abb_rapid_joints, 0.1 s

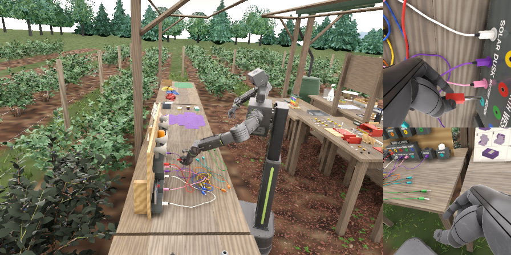R joints 31 118 -68 115 -14 54 136, 272 -373 1021, -37 66 -66, 93 33 -18, 11, tips 12 22 105, 13 56 105, 5 37 62, -8 33 56, -17 33 50. L joints 106 81 -135 96 109 -27 150, 522 420 925, 83 -47 -31, 27 -15 95, 1, tips 9 -29 104, 13 -48 105, 5 -37 53, -9 -36 47, -18 -35 43. Torso joints 759. Base. Camera 78 1874 1739, 24 -91 -35, -96 -27 5
T_ROB_R: MoveAbsJ [31.4,117.8,-68.4,114.8,-13.7,53.9,136.5], vmax, fine, tool0;
T_ROB_R: g_MoveTo 11.4;
T_ROB_R: Set_thumb [12.5,22.5,104.6];
T_ROB_R: Set_index [12.8,56.4,105.2];
T_ROB_R: Set_middle [4.9,36.6,62.1];
T_ROB_R: Set_ring [-8.4,33.4,55.9];
T_ROB_R: Set_little [-17.5,32.6,50.1];
T_ROB_L: MoveAbsJ [105.6,80.9,-135.1,95.7,109.3,-27.3,149.7], vmax, fine, tool0;
T_ROB_L: g_MoveTo 1.2;
T_ROB_L: Set_thumb [8.7,-28.8,104.0];
T_ROB_L: Set_index [13.3,-47.8,105.3];
T_ROB_L: Set_middle [5.4,-37.3,52.7];
T_ROB_L: Set_ring [-8.7,-35.8,47.0];
T_ROB_L: Set_little [-18.3,-35.1,42.7];
Set_torso [758.6];
Set_base [0.0,0.0,0.0];

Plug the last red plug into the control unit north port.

T_ROB_R: MoveAbsJ [30.7,117.8,-68.4,114.8,-13.2,53.7,135.8], vmax, fine, tool0;
T_ROB_R: g_MoveTo 11.5;
T_ROB_R: Set_thumb [12.6,22.0,104.5];
T_ROB_R: Set_index [13.0,56.8,105.2];
T_ROB_R: Set_middle [5.2,36.4,62.1];
T_ROB_R: Set_ring [-8.4,33.4,55.7];
T_ROB_R: Set_little [-18.0,32.6,50.1];
T_ROB_L: MoveAbsJ [95.5,74.6,-127.0,88.1,118.9,-25.1,144.6], vmax, fine, tool0;
T_ROB_L: g_MoveTo 0.5;
T_ROB_L: Set_thumb [15.0,-49.8,96.0];
T_ROB_L: Set_index [18.0,-26.8,95.4];
T_ROB_L: Set_ring [-9.0,-35.3,46.7];
T_ROB_L: Set_little [-18.0,-35.1,42.6];
Set_torso [760.4];
Set_base [0.1,0.0,0.0];
